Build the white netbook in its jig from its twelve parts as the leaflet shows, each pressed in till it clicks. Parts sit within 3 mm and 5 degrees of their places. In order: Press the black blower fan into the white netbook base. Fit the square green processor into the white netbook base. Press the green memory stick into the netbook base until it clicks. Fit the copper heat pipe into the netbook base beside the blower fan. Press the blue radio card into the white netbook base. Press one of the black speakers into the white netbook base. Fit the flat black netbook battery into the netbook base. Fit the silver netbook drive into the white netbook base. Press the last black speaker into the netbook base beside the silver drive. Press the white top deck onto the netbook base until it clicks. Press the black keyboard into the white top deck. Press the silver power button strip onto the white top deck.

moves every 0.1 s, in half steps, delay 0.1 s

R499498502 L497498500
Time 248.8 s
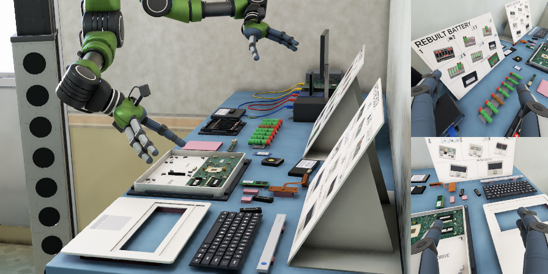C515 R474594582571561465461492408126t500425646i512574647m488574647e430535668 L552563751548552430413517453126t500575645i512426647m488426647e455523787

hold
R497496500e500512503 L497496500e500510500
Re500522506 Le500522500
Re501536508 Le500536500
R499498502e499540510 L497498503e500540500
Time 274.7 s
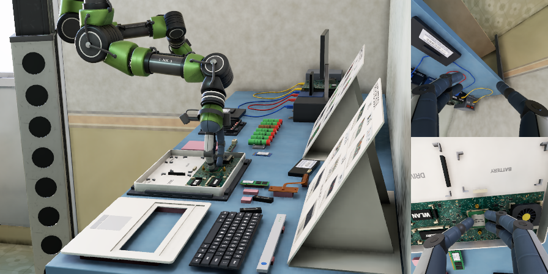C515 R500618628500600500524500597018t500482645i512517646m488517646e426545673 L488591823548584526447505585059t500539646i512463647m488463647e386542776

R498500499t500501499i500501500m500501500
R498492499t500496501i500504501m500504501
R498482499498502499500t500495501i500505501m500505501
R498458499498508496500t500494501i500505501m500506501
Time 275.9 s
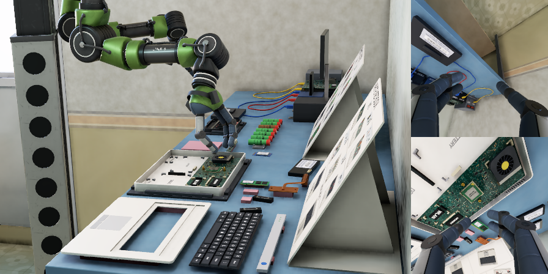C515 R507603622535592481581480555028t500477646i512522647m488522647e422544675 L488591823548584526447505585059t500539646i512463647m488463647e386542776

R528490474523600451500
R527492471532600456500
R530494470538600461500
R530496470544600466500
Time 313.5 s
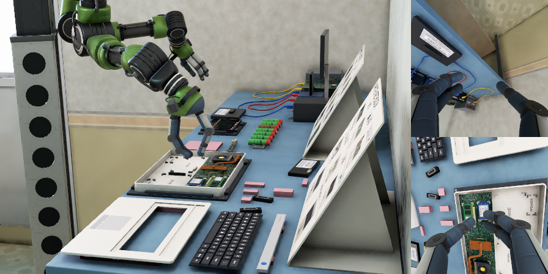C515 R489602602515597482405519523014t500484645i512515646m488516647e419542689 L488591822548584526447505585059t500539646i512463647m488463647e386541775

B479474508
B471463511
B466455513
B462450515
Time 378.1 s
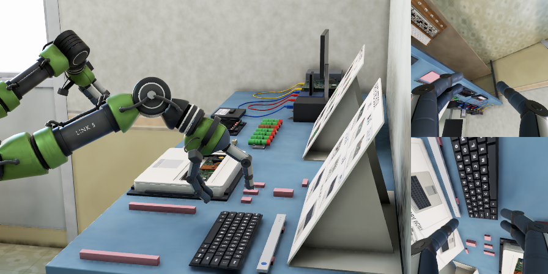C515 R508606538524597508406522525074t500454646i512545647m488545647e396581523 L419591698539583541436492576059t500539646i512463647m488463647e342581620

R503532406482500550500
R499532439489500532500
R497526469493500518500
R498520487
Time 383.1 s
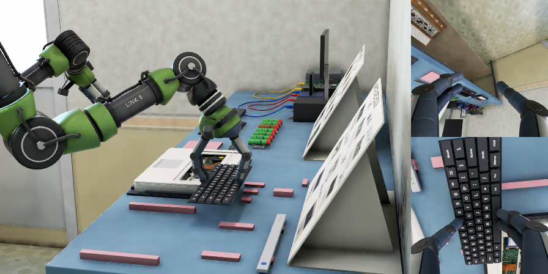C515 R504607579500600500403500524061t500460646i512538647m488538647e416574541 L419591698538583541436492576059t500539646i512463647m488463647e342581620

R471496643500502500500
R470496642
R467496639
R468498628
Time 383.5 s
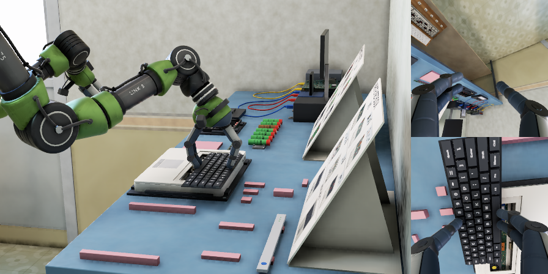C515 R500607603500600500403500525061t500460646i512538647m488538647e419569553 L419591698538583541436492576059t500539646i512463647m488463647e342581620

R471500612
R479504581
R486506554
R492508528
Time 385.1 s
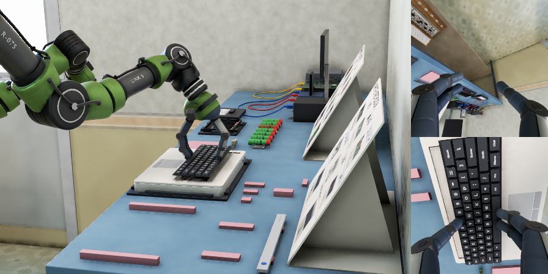C515 R495609623500600500403500525061t500460646i512538647m488538647e421563563 L419591698539583541436492576059t500539646i512463647m488463647e342581620

hold
R498510496500498500500
R498522496499498502500
R498530496
R498526499
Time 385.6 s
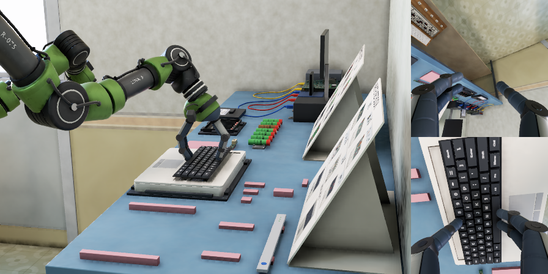C515 R495611623500600500403500524061t500460646i512538647m488538647e421563563 L419591698539583541436492576059t500539646i512463647m488463647e342581620

R498522499
R497524497
R497530497
R497536497
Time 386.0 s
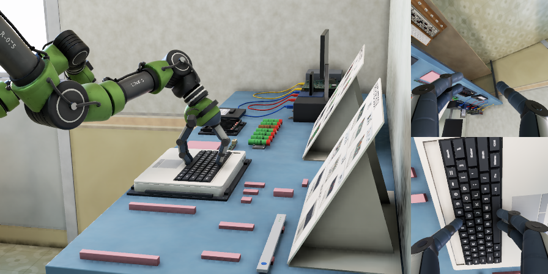C515 R495613623500600500403500524061t500461645i512539646m488539646e421563563 L419591698539583541436492576059t500539646i512463647m488463647e342581620

R497536497
hold
hold
hold
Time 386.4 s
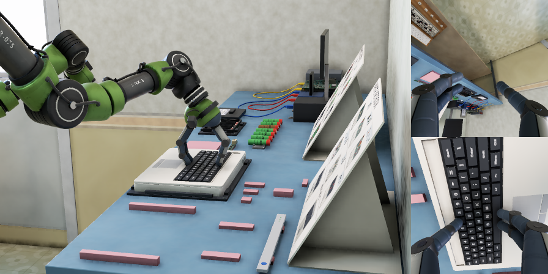C515 R495613623500600500403500524061t500461645i512539646m488539646e421563563 L419591698539583541436492576059t500539646i512463647m488463647e342581620

R497518497
R497506497t500516497
R497502497t500511499i500491500m500490500
R497500497t500502500i500498501m500498501
R496492499t500496500i500503500m500503500
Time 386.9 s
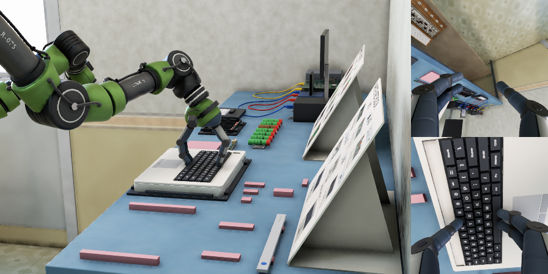C515 R495613623499600500403499524061t500461645i512539646m488539646e421563563 L419591698538583541436492576059t500539646i512463647m488463647e342581620

R497482495501500496500t500502500i500498500m500498500
R503464481505500491500t500509499i500494499m500494499
R512452461511500481500t500516498i500488499m500488499
R529454422522500461500t500517497i500487499m500487499
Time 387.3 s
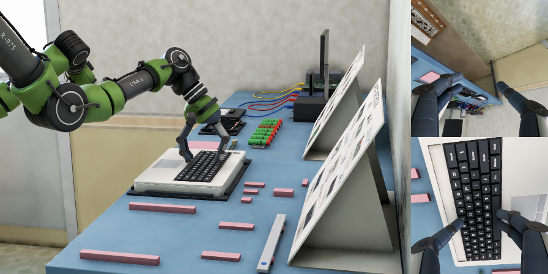C515 R496609621503600502403503524049t500468645i512534646m488534646e419565561 L419591698539583541436492576059t500539646i512463647m488463647e342581620

R543464387532500443500t500503501i500496501m500496501
R552472358535500433500t500506502i500491501m500492501
R555476348534502432500t500506502i500490501m500490501
R555480345526502441500t500503501i500489500m500489500
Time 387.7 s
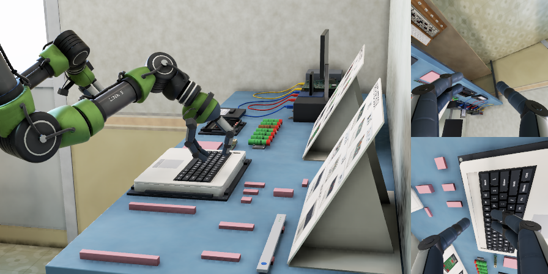C515 R504603602536591519408530527030t500478645i512524647m488525647e405577540 L419591698539583541436492576059t500539646i512463647m488463647e342581620

R554486346516502450500t500504500i500495500m500495500
R552490348504502464500
R551496347495504475500t500509497i500495498m500496498
R548500347488506493500t500501500i500498500m500498500
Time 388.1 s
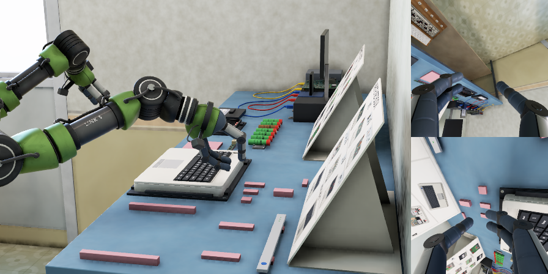C515 R514601577556580524418548530019t500482645i512518646m488519646e395581527 L419591698539583541436492576059t500539646i512463647m488463647e342581620

R545504344482506506500t500504499i500496499m500496499
R544506346481504523500t500497501i500501501m500500501
R542510345479504537500t500498501
R539516345479502553500
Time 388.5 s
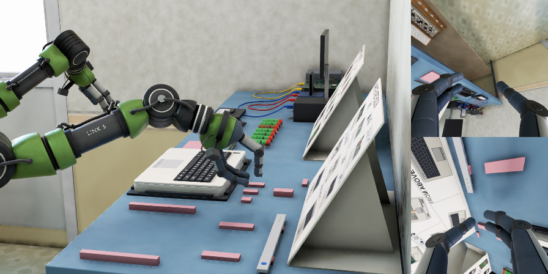C515 R522603551549586514414544528016t500483645i512516646m488517646e398580525 L419591698539583541436492576059t500539646i512463647m488463647e342581620

R538520346479500566500
R535524357480500570500
R529528373481500565500
R519532409487500549500
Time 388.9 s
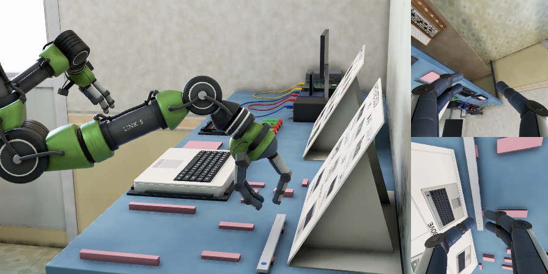C515 R527607527514599504404512525018t500482645i512517647m488517647e419575523 L419591698539583541436492576059t500539646i512463647m488463647e342581620

R508532444490500531500
R502526476496500515500
R498516490
R498508499
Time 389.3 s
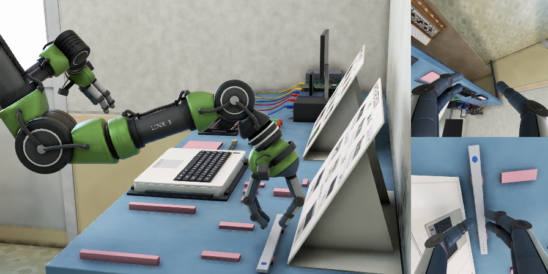C515 R528612519500600500403500525018t500482646i512517647m488517647e426572522 L419591698539583541436492576059t500539646i512463647m488463647e342581620

hold
hold
hold
hold
hold
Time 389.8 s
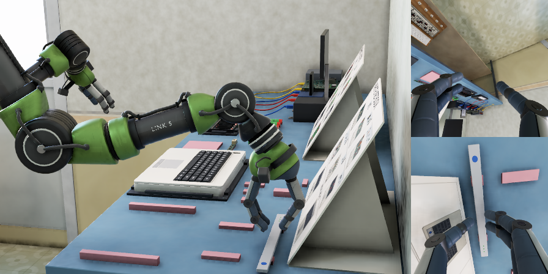C515 R528613519500600500403500525018t500482646i512517647m488517647e426572522 L419591698539583541436492576059t500539646i512463647m488463647e342581620

hold
hold
R497498503
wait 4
R497508500
R496520499
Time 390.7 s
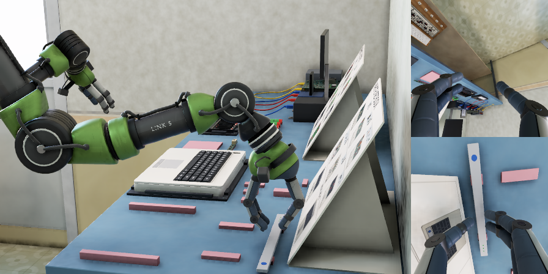C515 R528613520500600500403500525018t500482646i512517647m488517647e426572522 L419591698539583541436492576059t500539646i512463647m488463647e342581620

R496528499
R497528500t500504500i500496500m500496500
R498518499t500505500i500495500m500495500
R497512500t500505500i500495500m500495500
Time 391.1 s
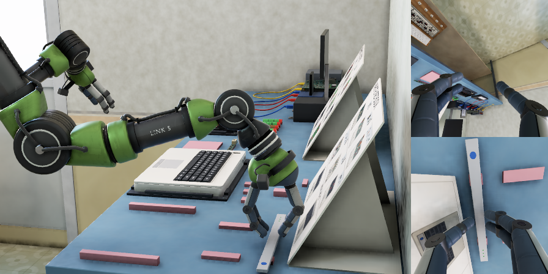C515 R528617520500600500403500525015t500484646i512516647m488516647e425572522 L419591698539583541436492576059t500539646i512463647m488463647e342581620

Rt500505500i500495500m500495500
Rt500505500i500495500m500495500
Rt500505500i500495500m500495500
Rt500506500i500494500m500494500
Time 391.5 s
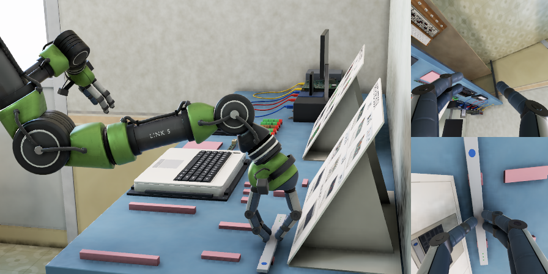C515 R528618520500600500403500525004t500489646i512511647m488511647e425572522 L419591698539583541436492576059t500539646i512463647m488463647e342581620

Rt500503500i500494500m500497500
R500500500t500506497i500495498m500495498
R498488499t500512493i500490495m500490495
R500476500t500517491i500487493m500487493
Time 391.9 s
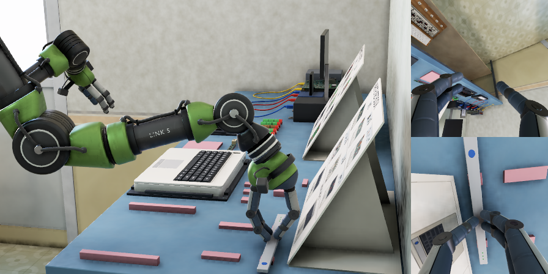C515 R528618520500600500403500525002t500490646i512509648m488509648e425572522 L419591698539583541436492576059t500539646i512463647m488463647e342581620

R498468499t500517491
R497470500
R497476500
hold
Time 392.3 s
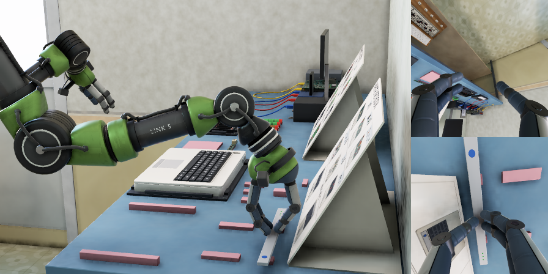C515 R528614520500600500403500525002t500490646i512510648m488510647e425572522 L419591698539583541436492576059t500539646i512463647m488463647e342581620

R500492500
hold
R498496499
hold
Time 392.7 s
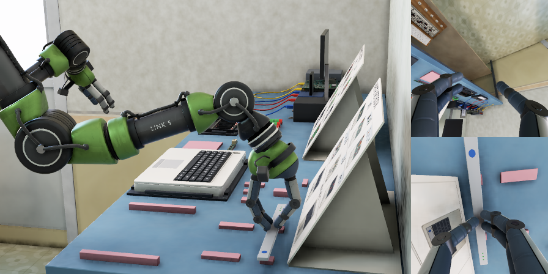C515 R528612520500600500403500525002t500490646i512510648m488510647e426572522 L419591698538583541436492576059t500539646i512463647m488463647e342581620

hold
R497498500
R498488509
R496470523
R495460553
R491468592
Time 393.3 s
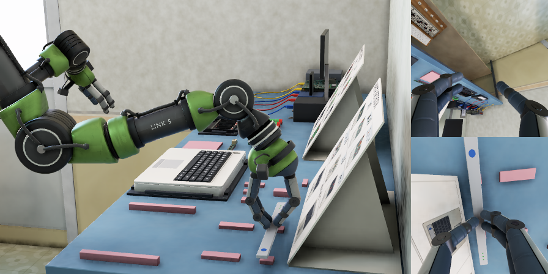C515 R528610522500600500403500525002t500490646i512510648m488510647e426572523 L419591698539583541436492576059t500539646i512463647m488463647e342581620

R488484623
R485494642500498500500
R484498646
R480498648
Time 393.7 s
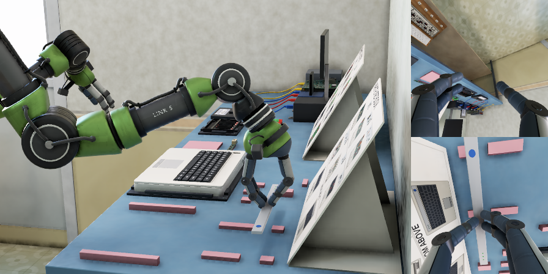C515 R526607541500600500403500524002t500490646i512510648m488510647e426571530 L419591698538583541436492576059t500539646i512463647m488463647e342581620

R477498645
R474498646
R471498646
R469500646
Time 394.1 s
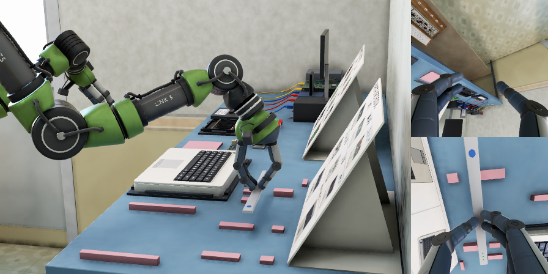C515 R523607566500600500403500524002t500490646i512510648m488510647e427569540 L419591698538583541436492576059t500539646i512463647m488463647e342581620

R467498645
R464498645
R461498642
R458498643
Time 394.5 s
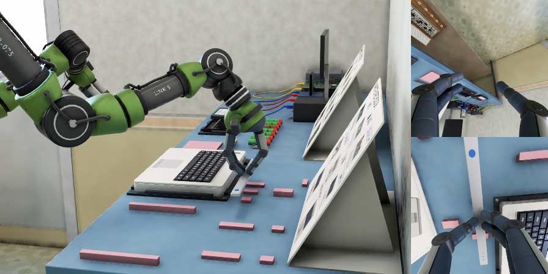C515 R517607590500600500403500524002t500490646i512510648m488510647e428565550 L419591698538583541436492576059t500539646i512463647m488463647e342581620

R458498634
R459498623
R467502598
R475506570
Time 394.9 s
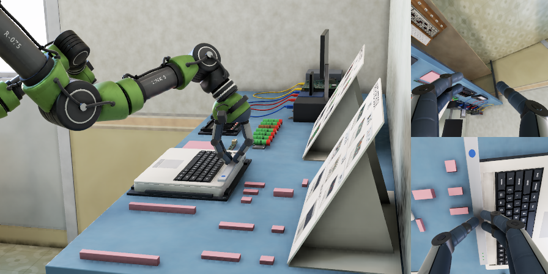C515 R511607612500600500403500524002t500490646i512510648m488510647e429560561 L419591698539583541436492576059t500539646i512463647m488463647e342581620

R485508542
R492510519
hold
R498504499
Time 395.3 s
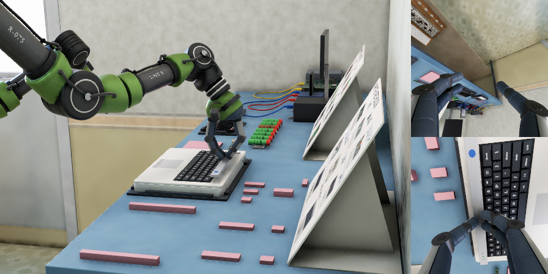C515 R508609620500600500403500524002t500490646i512510648m488510647e429558564 L419591698539583541436492576059t500539646i512463647m488463647e342581620

hold
hold
hold
hold
hold
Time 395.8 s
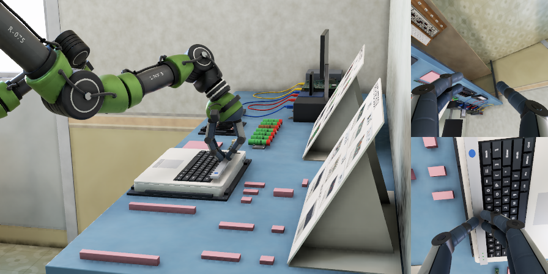C515 R508609620500600500403500524002t500490646i512510648m488510647e429558564 L419591698539583541436492576059t500539646i512463647m488463647e342581620

R500498497
R500498494
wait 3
R498498499
hold
R498500499
R501510498
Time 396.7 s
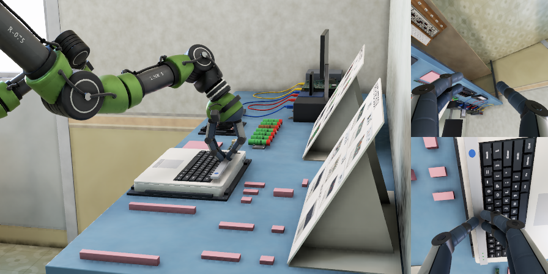C515 R509609619500600500403500524002t500490646i512510648m488510647e429558564 L419591698539583541436492576059t500539646i512463647m488463647e342581620

R503520500
R503524500
R503524500
R501522498
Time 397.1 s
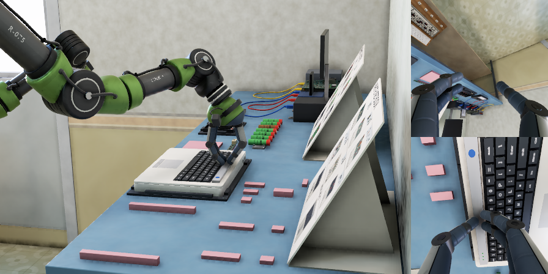C515 R509613620500600500403500524003t500490646i512510647m488510647e429558564 L419591698539583541436492576059t500539646i512463647m488463647e342581620

R500524497
R500532497
R500538497
hold
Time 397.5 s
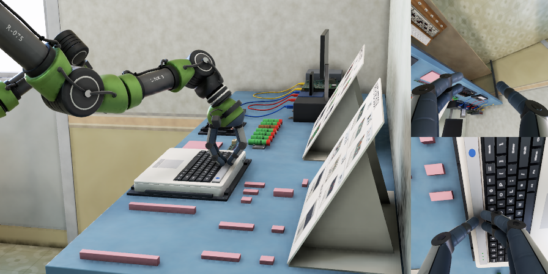C515 R509613620500600500403500524003t500491645i512511647m488510647e430557565 L419591698539583541436492576059t500539646i512463647m488463647e342581620

hold
hold
R500520497
R500506497
R500502497t500511495i500490496m500490496
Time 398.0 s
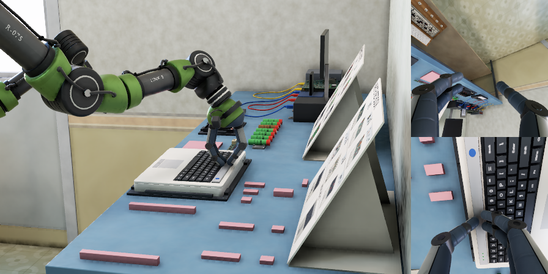C515 R509613620500600500403500524003t500491645i512511646m488511646e430557565 L419591698539583541436492576059t500539646i512463647m488463647e342581620

R498500499t500501499i500498499m500498499
R498492499t500494500i500503500m500503500
R496482499501500496500i500504500m500504500
R487458500507500488500t500485501i500513500m500513500
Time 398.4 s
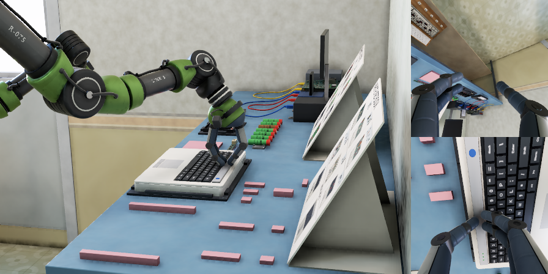C515 R509613620500600500403500524006t500489645i512511646m488511646e429558564 L419591698538583541436492576059t500539646i512463647m488463647e342581620

R473438501517500480500t500481500i500519500m500519500
R455424504531500466500t500477500i500523500m500523500
R438420505544500454500
R427420509554500446500
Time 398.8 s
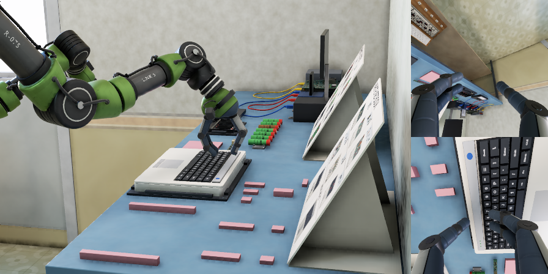C515 R506603621513599511404510525047t500467645i512531647m488531647e419567557 L419591698539583541436492576059t500539646i512463647m488463647e342581620

R425422508555500444500
R434432507547500451500
R448448506539500460500
R468468504525500474500
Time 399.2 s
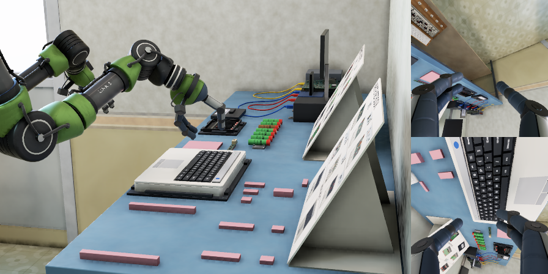C515 R495590623541584537410530531059t500461645i512537646m488537646e402577543 L419591698539583541436492576059t500539646i512463647m488463647e342581620

hold
R494494500
hold
hold
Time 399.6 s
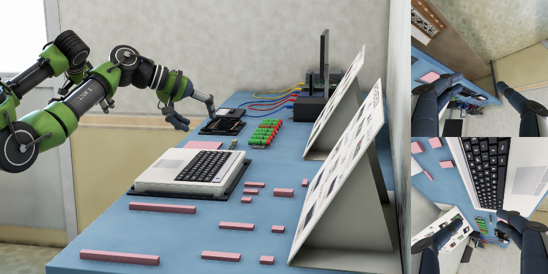C515 R492588624547577544412535533059t500461645i512538646m488538646e400578541 L419591698539583541436492576059t500539646i512463647m488463647e342581620

hold
hold
hold
hold
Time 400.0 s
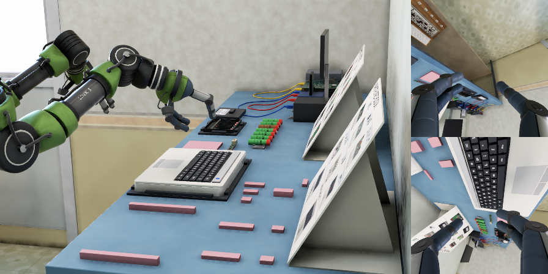C515 R492588624547577544412535533059t500461645i512538646m488538646e400578541 L419591698539583541436492576059t500539646i512463647m488463647e342581620

hold
hold
hold
hold
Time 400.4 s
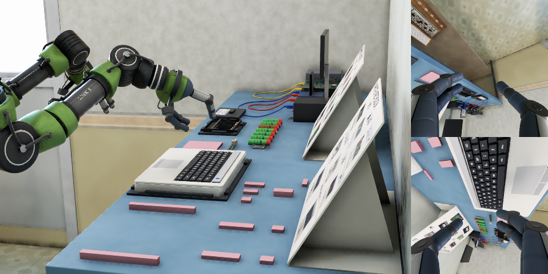C515 R492588624547577544412535533059t500461645i512538646m488538646e400578541 L419591698539583541436492576059t500539646i512463647m488463647e342581620

done
